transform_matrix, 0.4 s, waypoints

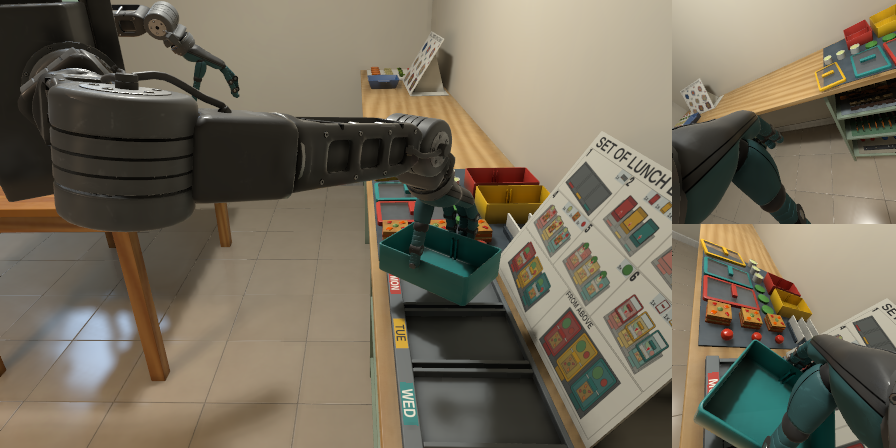R 485 -440 121, 0 0 -100, 95 32 0, 96, tips 15 -17 121, 21 106 124, 4 105 126, -12 104 122. L 380 382 237, 0 0 -100, -100 0 0, 96, tips 15 12 123, 21 -106 124, 4 -106 125, -13 -107 122. Base. Camera 30 -948 495, 42 79 -44, 87 -49 -3
right matrix: -0.318 0.948 -0.005 0.485 0.948 0.318 0.001 -0.440 0.002 -0.004 -1.000 0.121; gripper: 0.096; thumb: 0.015 -0.017 0.121; index: 0.021 0.106 0.124; middle: 0.004 0.105 0.126; ring: -0.012 0.104 0.122
left matrix: 0.000 -1.000 0.000 0.380 -1.000 0.000 -0.001 0.382 0.001 0.000 -1.000 0.237; gripper: 0.096; thumb: 0.015 0.012 0.123; index: 0.021 -0.106 0.124; middle: 0.004 -0.106 0.125; ring: -0.013 -0.107 0.122
base: 0.000 0.000 0.000

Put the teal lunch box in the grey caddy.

right matrix: -0.359 0.933 -0.005 0.477 0.933 0.359 0.001 -0.457 0.003 -0.004 -1.000 0.121; gripper: 0.092; thumb: 0.014 -0.005 0.124; index: 0.021 0.096 0.127; middle: 0.003 0.099 0.127; ring: -0.012 0.100 0.123
